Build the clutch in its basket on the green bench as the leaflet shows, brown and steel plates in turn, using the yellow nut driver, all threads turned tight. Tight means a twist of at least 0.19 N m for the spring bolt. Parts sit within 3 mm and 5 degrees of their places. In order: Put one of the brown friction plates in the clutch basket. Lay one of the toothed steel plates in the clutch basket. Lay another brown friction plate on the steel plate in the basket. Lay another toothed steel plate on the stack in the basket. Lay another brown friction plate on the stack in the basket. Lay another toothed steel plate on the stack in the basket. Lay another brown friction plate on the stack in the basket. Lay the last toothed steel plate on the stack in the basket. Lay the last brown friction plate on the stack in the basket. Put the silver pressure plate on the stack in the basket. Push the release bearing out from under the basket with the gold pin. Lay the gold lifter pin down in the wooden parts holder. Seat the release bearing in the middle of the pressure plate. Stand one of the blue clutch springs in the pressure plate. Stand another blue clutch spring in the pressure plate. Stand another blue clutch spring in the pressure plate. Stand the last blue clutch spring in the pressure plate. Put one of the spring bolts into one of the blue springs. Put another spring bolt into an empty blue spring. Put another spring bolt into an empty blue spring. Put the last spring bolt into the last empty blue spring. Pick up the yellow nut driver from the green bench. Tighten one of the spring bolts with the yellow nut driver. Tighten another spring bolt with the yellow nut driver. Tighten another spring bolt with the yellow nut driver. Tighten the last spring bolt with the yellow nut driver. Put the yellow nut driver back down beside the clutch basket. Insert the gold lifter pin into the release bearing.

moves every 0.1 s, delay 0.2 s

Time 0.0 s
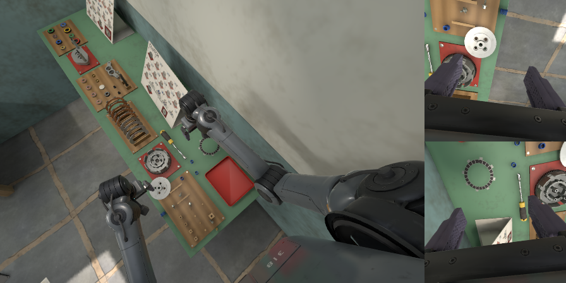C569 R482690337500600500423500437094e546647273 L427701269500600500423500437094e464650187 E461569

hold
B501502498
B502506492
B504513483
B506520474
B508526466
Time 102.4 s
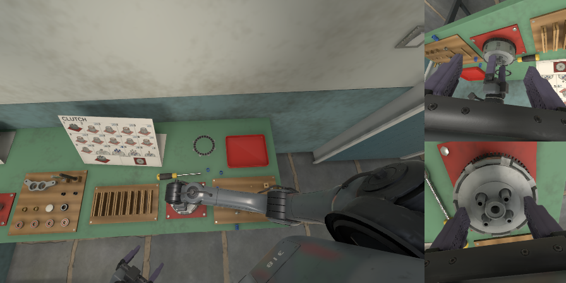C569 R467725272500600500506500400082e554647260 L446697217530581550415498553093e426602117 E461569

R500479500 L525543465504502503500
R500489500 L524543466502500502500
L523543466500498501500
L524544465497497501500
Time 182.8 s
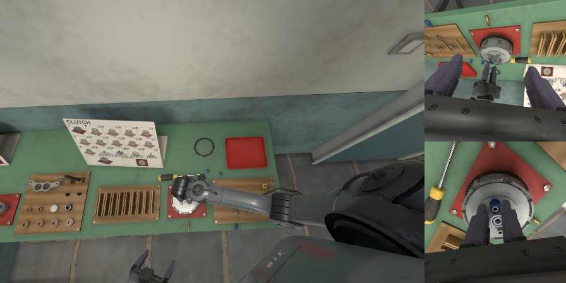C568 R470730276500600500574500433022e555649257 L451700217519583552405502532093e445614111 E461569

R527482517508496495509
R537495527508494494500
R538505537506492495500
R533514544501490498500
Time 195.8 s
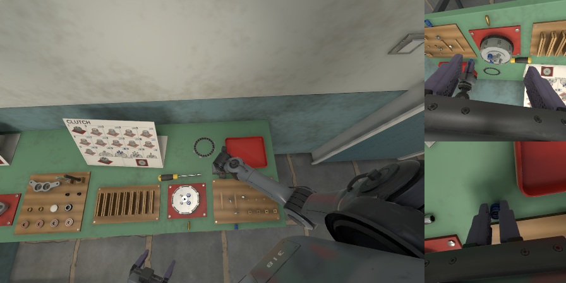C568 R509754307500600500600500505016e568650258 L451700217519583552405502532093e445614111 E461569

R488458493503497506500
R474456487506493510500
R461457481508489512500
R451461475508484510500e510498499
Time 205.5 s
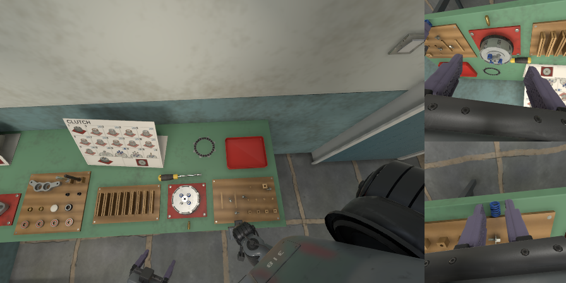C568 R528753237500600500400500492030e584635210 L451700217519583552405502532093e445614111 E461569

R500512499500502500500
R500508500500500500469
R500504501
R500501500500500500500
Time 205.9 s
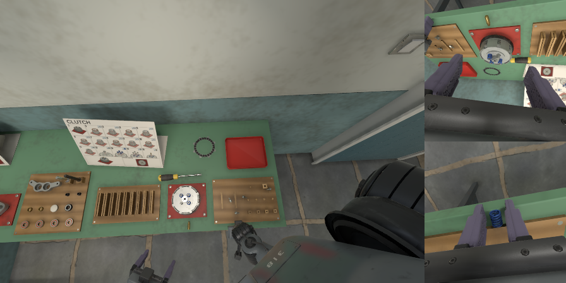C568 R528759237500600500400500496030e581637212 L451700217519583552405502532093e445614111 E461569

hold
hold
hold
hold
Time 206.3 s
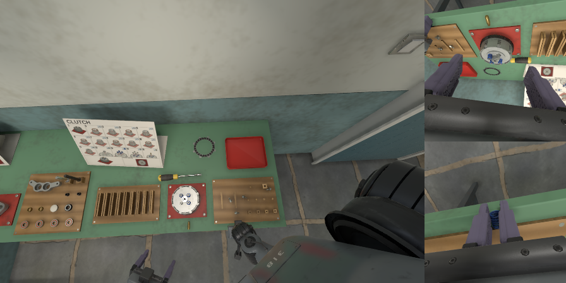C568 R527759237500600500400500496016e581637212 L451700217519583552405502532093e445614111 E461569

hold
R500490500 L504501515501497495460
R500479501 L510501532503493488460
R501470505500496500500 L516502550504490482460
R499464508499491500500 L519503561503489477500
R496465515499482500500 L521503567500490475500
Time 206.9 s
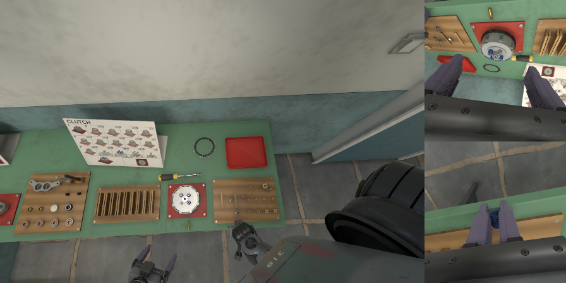C568 R528753237500600500400500495016e585634210 L454700226525579556404513525093e447624119 E461569

R492470522498472500500 L521502567497492475460
R489475527498467502500 L522502566495493477466
R486477529499465504500 L523503564493494479500
R484479529500465506500 L523506557491496482500
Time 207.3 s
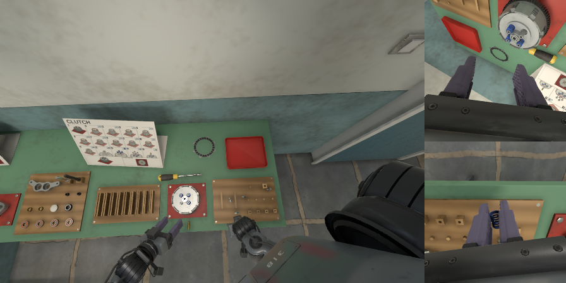C568 R525738244500600498407499464016e595636218 L463702255544567560413548511053e447641146 E461569

R482480529500465509500 L521508549491497486500
R479481529501466511500 L517510532494498493500
R477483528503468513500 L512510515
R474485527505469515500 L505507504
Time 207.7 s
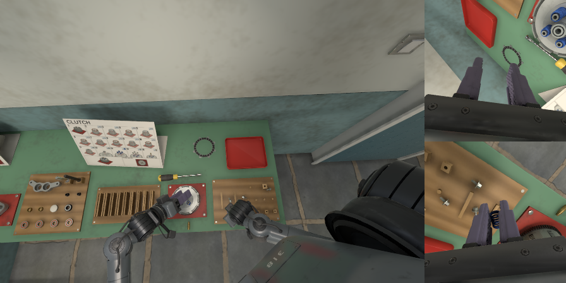C568 R518729257490599496439491421016e598638225 L473704279556561555427568499031e449647171 E461569

R472487528507469516500 L501502501500500500500
R470488528509470518500 L500500500
R470490528511472519500
R469491526513473519500
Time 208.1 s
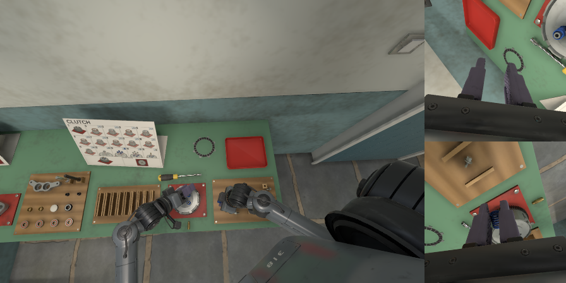C568 R506723270470595496485491402016e593640227 L475707282557562555427569498031e450648173 E461569

R468492526515475520500
R467493526517477520500
R468494524518479519500
R474496518515484515500
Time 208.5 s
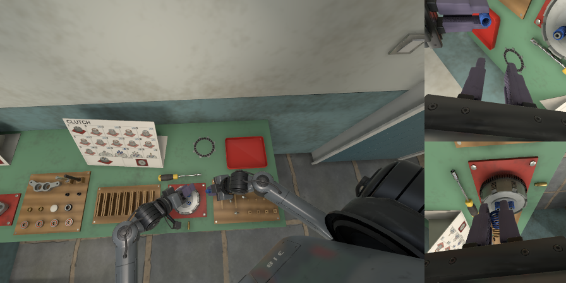C568 R492719281445584498524514404016e593644241 L475707282556562555427569498031e450648172 E461569

R483498512511490511500
R492499506506495506500
hold
hold
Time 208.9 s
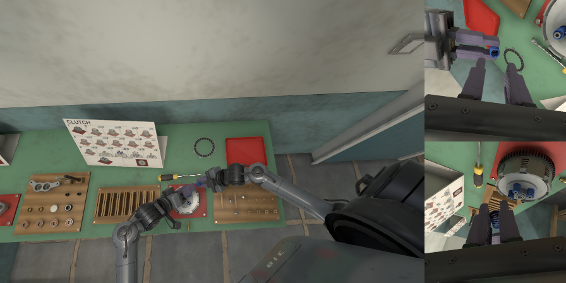C568 R483717288430571500538538416016e593645248 L475707281556562555427569498031e450648172 E461569

hold
L503503503
L506506506
L510509508
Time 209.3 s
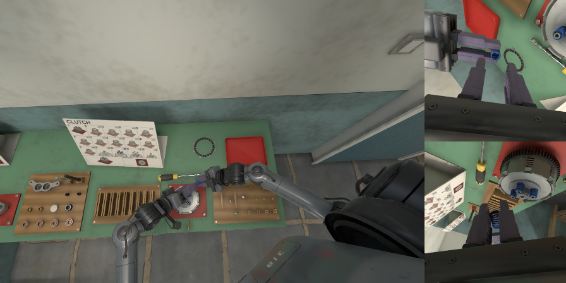C568 R482717289429571500539539416016e593645248 L475707282556562555427569498031e450648173 E461569

L510511509
L509510509
L507507507
L505505504
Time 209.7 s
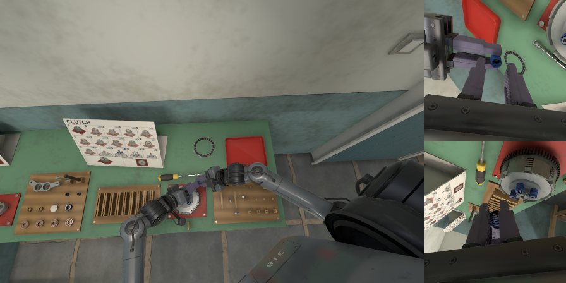C568 R483717289429571500539539416016e593645248 L480711286557562555427569498031e452648177 E461569

L503504503
hold
hold
L500500499500500500469
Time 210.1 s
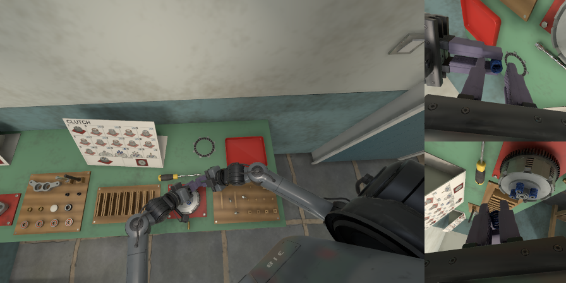C568 R482717289429571500539539416016e593645248 L481713287557562555427569498031e453648179 E461569

hold
hold
hold
hold
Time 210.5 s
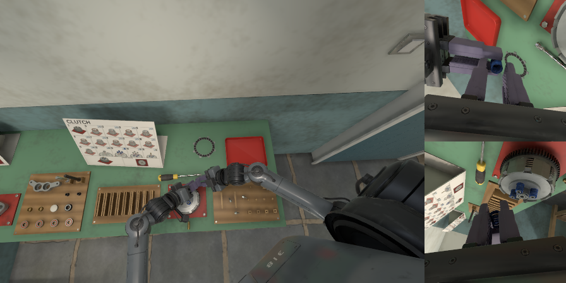C568 R483717289429571500539539416016e593645249 L481713287556562555427569498017e453648179 E461569

hold
hold
hold
R500500500500500500514
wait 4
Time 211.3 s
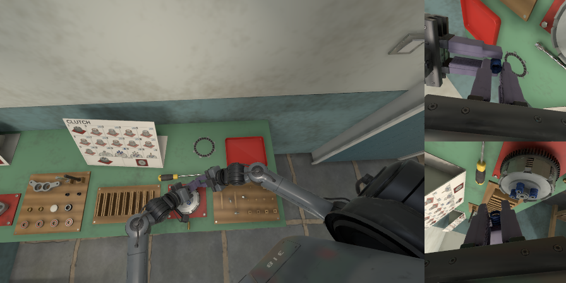C568 R483717289429571500538539416030e593645248 L481713287557562555427569498016e453648179 E461569

hold
R503497500 L497497498
R509491499 L493492493
R517488497498502498500e513494492 L485488486498498500500
R526490493495505494500e515492487 L477484478495493499500
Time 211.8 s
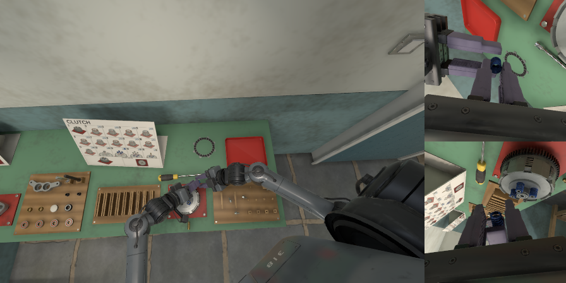C568 R484715289429571500538539416030e595644248 L479711286556562555427569498016e452648177 E461569

R532499487491510487488e514492482 L471486473491486498500e503499467
R537512479487516480500e507493477 L470492471486478497500e511499466
R542521471486519476500e503493472 L473497475483473496500
R547525466488520474500 L476501480483471496500
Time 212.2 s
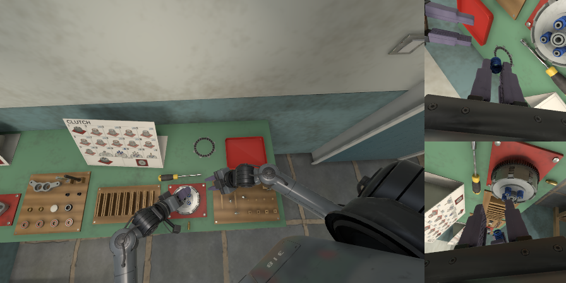C568 R498715283444583500531521407030e600641240 L468706275547568557432568474016e453648164 E461569

R549526463491519473500 L482504485483470496500
R549525460493517474500 L487506488483470495500
R546523461496515477500 L489507491483470495500
R543522464500512480500 L492508494483470495500
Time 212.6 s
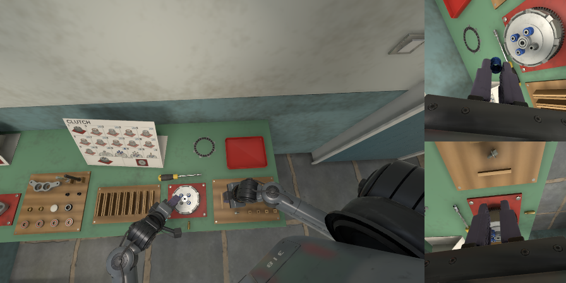C568 R518726267478598498506499400018e604637231 L459707267527580553459560431016e462647157 E461569

R534521473502509486500 L495510496483470496500
R519521486501505493500 L498511497484470497500
R506517494500502497500 L499511498484470497500
R500508498 L500511499484470497500
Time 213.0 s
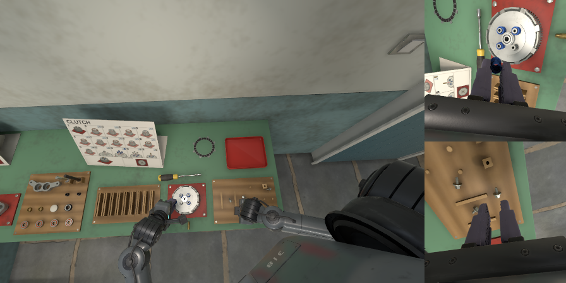C568 R533735256499600500492500400018e609635238 L457712265511591540500540408016e472648159 E461569

L502512501484470497500
L505513501484469498500
R500500500 L506513502484470498500
L506514503485471499500
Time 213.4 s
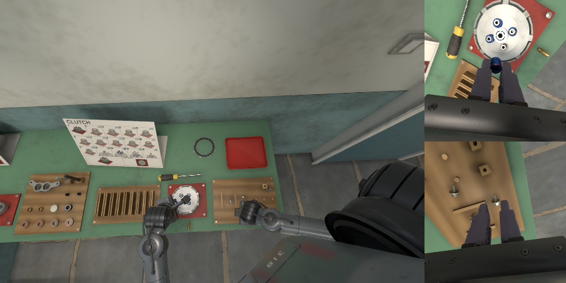C568 R533737255500600500492500400018e608636238 L458717265502598519545516412016e473649166 E461569

L507517504488476499500
L504521502492485499500
L502521500496493500500
L501516500
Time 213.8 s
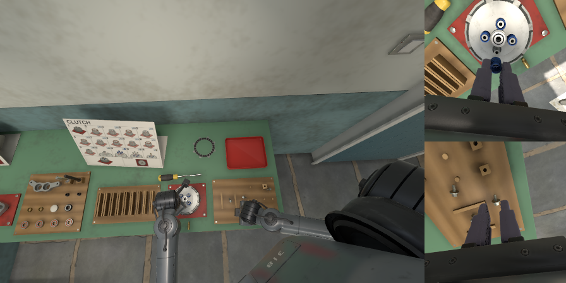C568 R533737255500600500492500400018e608636238 L460725266500600501573501432016e470650177 E461569

L500509500
L500504500
hold
hold
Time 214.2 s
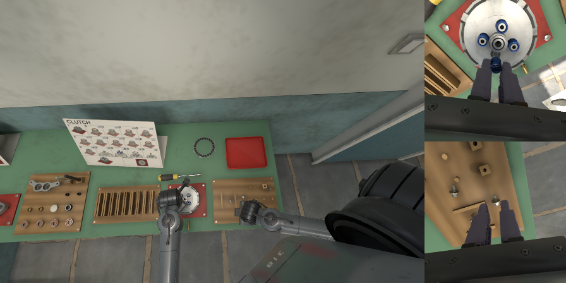C568 R533737255500600500492500400018e608636238 L460729266500600500574500433016e470650179 E461569

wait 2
L500502500
L500503500
L500504500
L500505500500499499500
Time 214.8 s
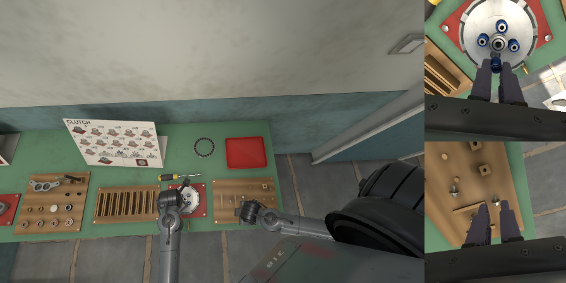C568 R533737255500600500492500400018e608636238 L461730266500600500574500433016e470650179 E461569

L500505500e498500501
L500505500500500500500
L499505500
L500505501
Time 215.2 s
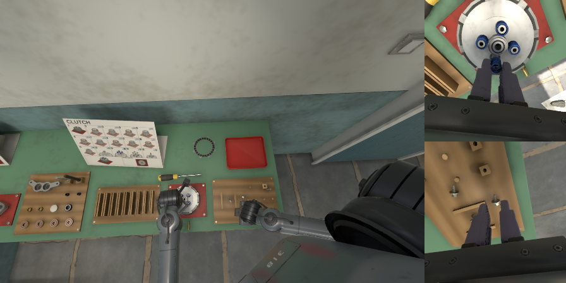C568 R533737255500600500492500400018e608636238 L460733266500600500574500433016e469650180 E461569

L500505501
L499505500
L500505499
L500505500
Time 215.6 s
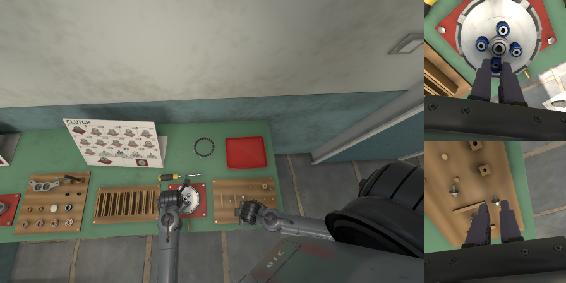C568 R533737255500600500492500400018e608636238 L460735266500600500574500433016e470650181 E461569

L500505500
L500505500
L500505500
L500504500
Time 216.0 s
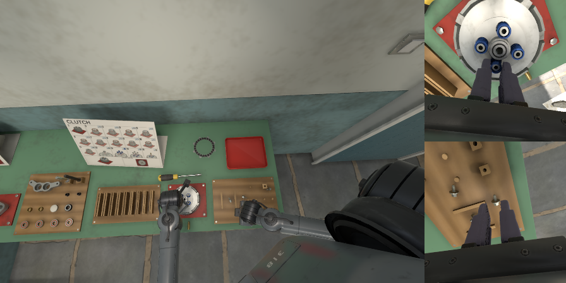C568 R533737255500600500492500400018e608636238 L460737266500600500574500433016e470650182 E461569

L500503500
L500500500
hold
hold
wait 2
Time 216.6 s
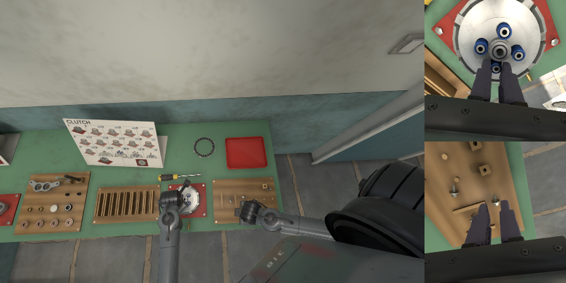C568 R533737255500600500492500400018e608636238 L460738266500600500574500433016e470650182 E461569

hold
L501500500500500500510
L501500500500500500506
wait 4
R500504500500499500500 L500496500
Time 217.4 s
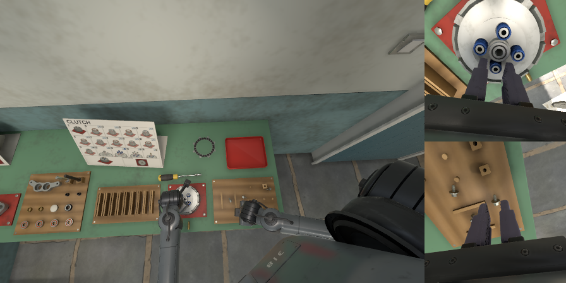C568 R533737255500600500492500400018e608636238 L461738266500600500574500433022e470650182 E461569

R500513501500498500500 L500488500
R500522501500497500500 L499477499
R500530501500496500500 L499467499
R499532502500496500500 L499465500
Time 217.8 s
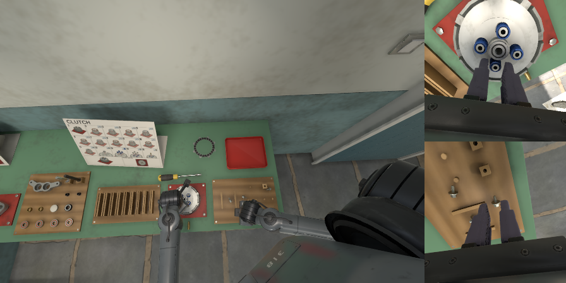C568 R533741256500600500494500400018e606637238 L461734266500600500574500433022e470650180 E461569

R499527501 L500473501
R500519500500499500500 L500484500
R501512500
R501506500 L500499500
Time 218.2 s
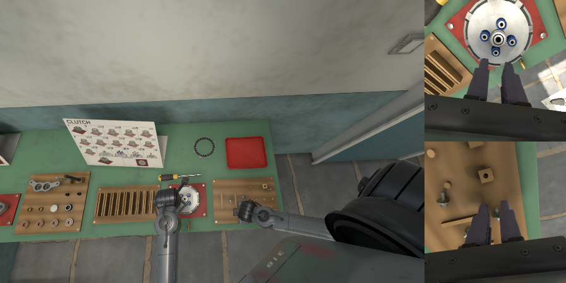C568 R533754256500600500498500400018e600641240 L460721266500600500574500433022e470650177 E461569

R500502500
hold
R499500500500500500482
hold
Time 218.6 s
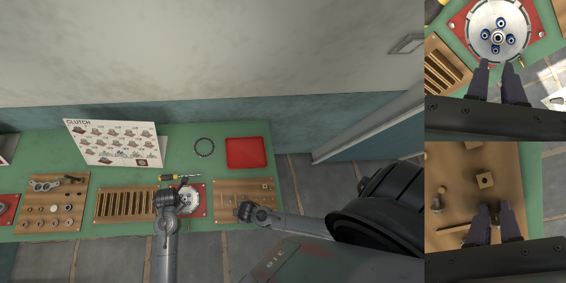C568 R533756256500600500499500400018e599641240 L460720266500600500574500433022e470650177 E461569

R500500500
hold
hold
hold
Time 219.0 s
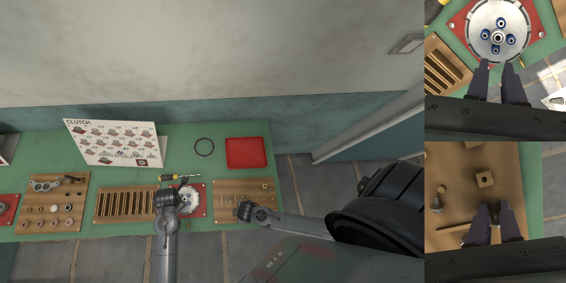C568 R533756256500600500499500400011e599642240 L460720266500600500574500433022e470650177 E461569

hold
hold
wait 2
R500491500 L501499501502506501500
R499480501500499501500 L502499502504514502500
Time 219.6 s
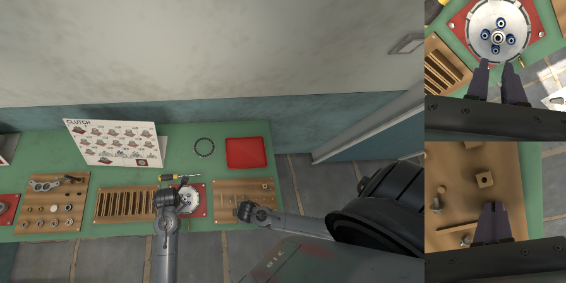C568 R533756256500600500499500400004e599642240 L460720266500600500574500433022e470650177 E461569

R496471503500497502500 L504498503506522502500
R489465507499494503500 L505497505508528502500
R475467516498487506500 L505496506510531503500
R461472524497480510500 L505496506510532503500e491499487
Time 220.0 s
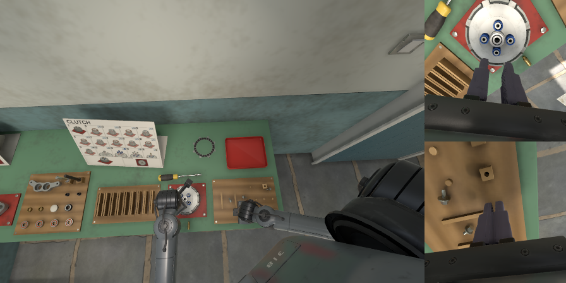C568 R531746257498600500502500400004e605639240 L462719267498600507555507417022e468650173 E461569

R451475530498478515500 L505495506510531502500e493499490
R448475533499479518500 L505494506510531501500e495499491
R448475534500483521500 L507495505510531501500
R447475536503486525500e478510511 L507494506511531501500
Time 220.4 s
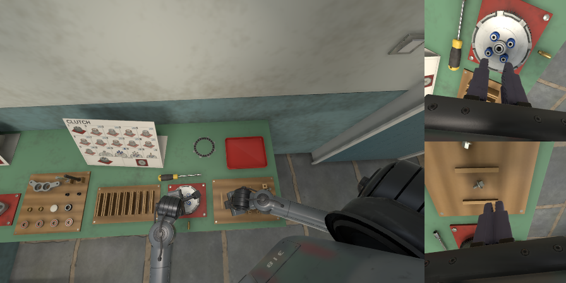C568 R514734268481598494530500405004e598642241 L464717270502597523510522403022e464649168 E461569

R449475537507491527500e487507514 L507494506511531500500
R453476537510495528500e493504513 L507494506511531500500
R465481530510499523500 L507493506513530500500
R479488520508501515500 L506491506514530499500
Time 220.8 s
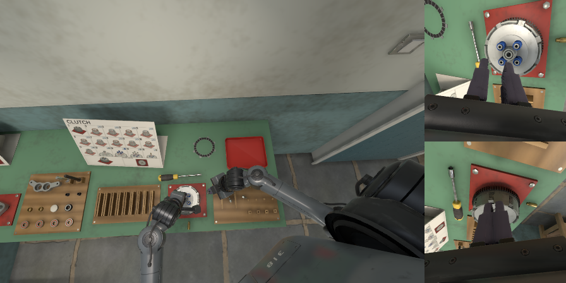C568 R491723283448585495544521413004e591646247 L467715272514593535465538414022e461649167 E461569

R491494509505501508500 L506491505514530499500
L506489508516529499500
R500500500 L506487508518527498500
L505486509519525497500
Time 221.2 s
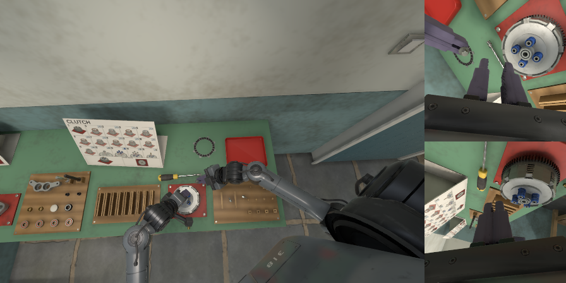C568 R483718291432574502538538416004e591646247 L470711275533584543433553448022e452648169 E461569

L505489511519519497500
L507494513516512497500
L509503511509506498500
L507507510
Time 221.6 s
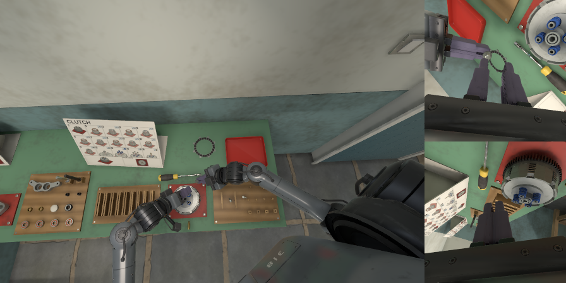C568 R483718291432574503538538416004e591646247 L472706279551569551424564489022e447647171 E461569

L504505506
L502502501
hold
hold
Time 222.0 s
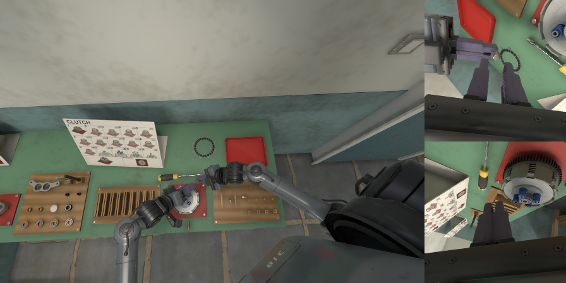C568 R483718291432574503538538416004e591646247 L475708283553566553424565495022e448647173 E461569

L502504502501501498500
L504507505502502495500
L507510507503502494500
L509511509503502494500
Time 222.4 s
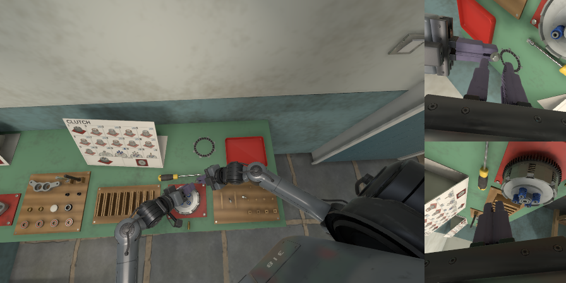C568 R483718291432574503538538416004e591646247 L476709283555564553426567497022e447647175 E461569

L509510508502502495500
L507507507
L505505504
L503504502
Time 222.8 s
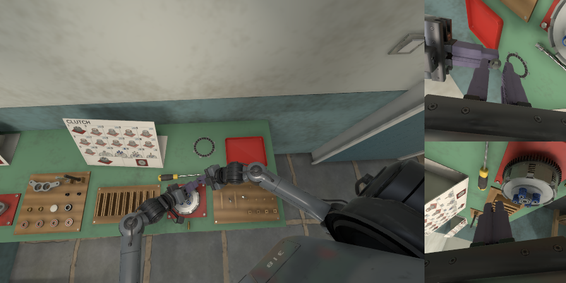C568 R483718291432574503538538416004e591646247 L479713287562557554431573501022e448647182 E461569

hold
L500500501
L500500500500500500478
hold
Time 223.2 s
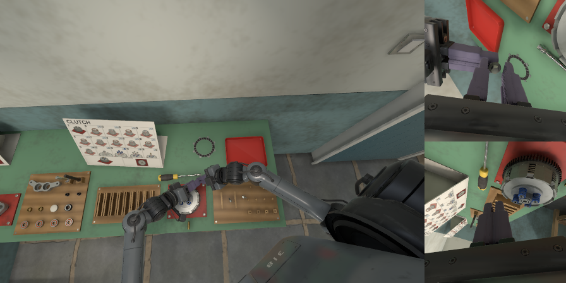C568 R483718291432574503538538416004e591646247 L480714288562558554431573501022e449647182 E461569

hold
hold
L500500500
hold
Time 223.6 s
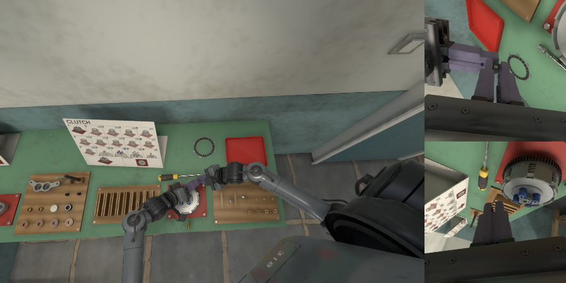C568 R483718291432574502538538416004e591646247 L480714287562557554431573501010e449647182 E461569

hold
hold
R500500500500500500514
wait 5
R503497500 L498497498
R508492500 L493492494
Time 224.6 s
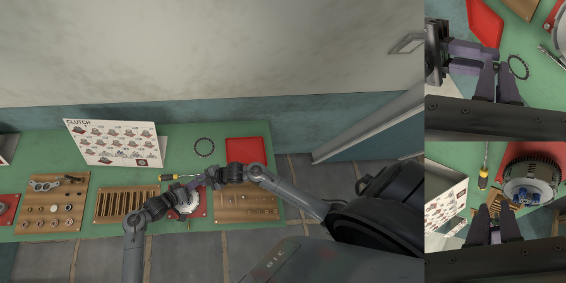C568 R483718291432574502538538416018e591646247 L480714287562557554431573501010e449647182 E461569

R516487498498501499500 L487488487499498502500
R523485496494503497500 L483485480496495505500
R530490493488506493500 L483487477491489509500
R533500491481511488500 L485491477486483513500
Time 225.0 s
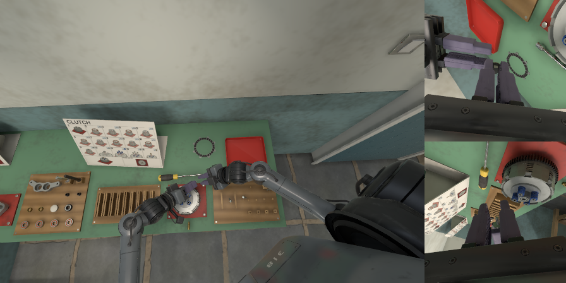C568 R488714290433574502537535414018e596643246 L476710284559560554430571498010e447647174 E461569

R533507489479516485500 L487494477483478515500
R530511489480519483500 L487497479482474514500
R527513488483523482500e489502486 L488500481482472512500
R523514490487526482500e487502479 L488503484483471510500
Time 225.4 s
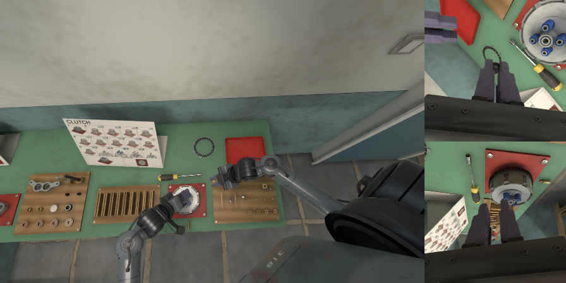C568 R502714286447585492523505403018e597643245 L470707273531580551423553464010e454647160 E461569

R519515490490527483500 L489506485483470508500
R516515491492528484500 L491510488484469505500
R514515491494529484500 L492513494485469501500
R512515491496530485500 L492517497485469498500
